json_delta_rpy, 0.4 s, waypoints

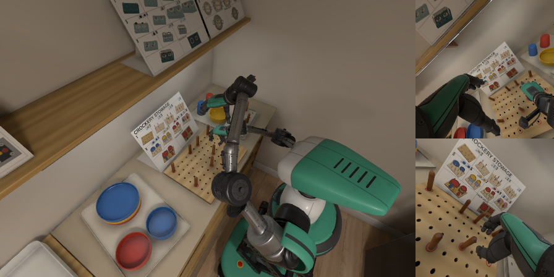R 534 -170 1013, 13 0 -99, 99 1 13, 36, tips 15 23 124, 22 73 125, 4 75 125, -10 40 66, -22 39 60. L 485 -58 1326, 0 0 -100, -100 0 0, 96, tips 15 12 123, 21 -106 124, 4 -106 125, -13 -107 122, -28 -104 102. Base. Camera 190 495 1895, 34 -56 -75, -83 -55 4

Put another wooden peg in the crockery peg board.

{"right": {"position": {"x": 4.8, "y": -148.7, "z": 8.3}, "rotation": {"roll": 0.1, "pitch": 0.1, "yaw": -6.3}, "thumb": {"thumb_x": 0.0, "thumb_y": -1.8, "thumb_z": -0.3}, "index": {"index_x": 1.4, "index_y": -1.4, "index_z": 0.2}, "middle": {"middle_x": 2.0, "middle_y": -3.0, "middle_z": 0.0}, "ring": {"ring_x": 0.0, "ring_y": 0.3, "ring_z": 0.2}, "little": {"little_x": 0.2, "little_y": -0.1, "little_z": 0.3}}, "left": {"position": {"x": -0.2, "y": -0.9, "z": -0.1}}, "base": {"forward": 0.0, "left": 0.1, "turn_left": 0.0}}
